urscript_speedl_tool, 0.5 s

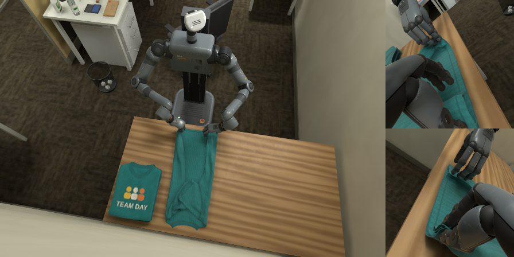R -88 1500 689, 4 100 -1, 95 -4 -31, 1, tips 17 34 124, 24 51 125, 6 51 125, -13 48 121. L 133 1506 659, -6 100 0, 100 6 -4, 64, tips 17 -6 123, 27 -87 125, 6 -87 125, -16 -87 121. Base. Camera 1557, 0 91 41, 100 0 0

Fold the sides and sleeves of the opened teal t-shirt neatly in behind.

speedl(in_tool([0.018, 0.086, -0.010, -0.08, -0.01, 0.00]), a=5) # right
rq_move(255) # right
set_thumb([0.000, 0.000, 0.000]) # right
set_index([0.000, 0.000, 0.000]) # right
set_middle([0.000, 0.000, 0.000]) # right
set_ring([0.000, 0.000, 0.000]) # right
speedl(in_tool([-0.007, 0.020, -0.057, -0.01, -0.01, -0.10]), a=5) # left
rq_move(83) # left
set_thumb([0.000, 0.000, 0.000]) # left
set_index([0.000, 0.000, 0.000]) # left
set_middle([0.000, 0.000, 0.000]) # left
set_ring([0.000, 0.000, 0.000]) # left
set_base([0.000, 0.000, 0.000])
